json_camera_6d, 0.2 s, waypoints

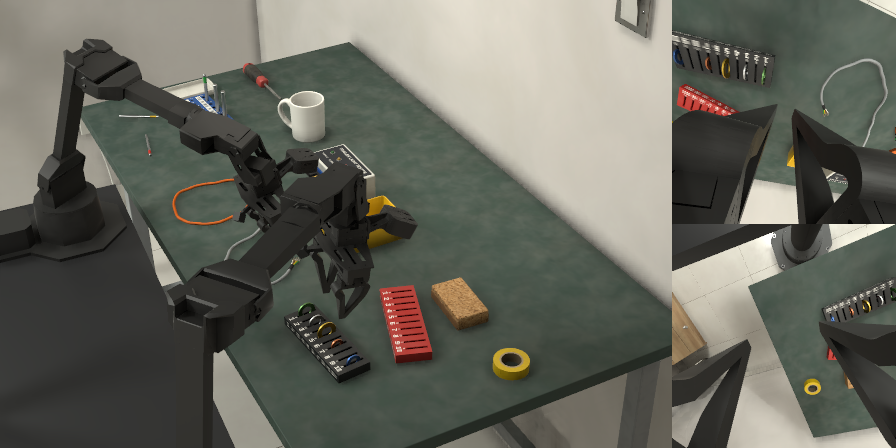R 1 111 1669, -5 85 52, -35 -51 79, 66. L -107 22 1965, 22 74 63, -48 -48 73, 16. Camera 1292, -4 -83 -56
{"right": {"position": [0.001, 0.111, 1.669], "rotation": [-0.936, 0.142, -0.323, -0.349, -0.507, 0.788], "gripper": 0.066}, "left": {"position": [-0.107, 0.022, 1.965], "rotation": [-0.851, 0.462, -0.250, -0.478, -0.485, 0.732], "gripper": 0.016}}

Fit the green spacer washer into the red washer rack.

{"right": {"position": [0.001, 0.111, 1.670], "rotation": [-0.936, 0.142, -0.323, -0.349, -0.508, 0.788], "gripper": 0.066}, "left": {"position": [-0.081, 0.054, 1.971], "rotation": [-0.817, 0.531, -0.223, -0.501, -0.465, 0.730], "gripper": 0.016}}
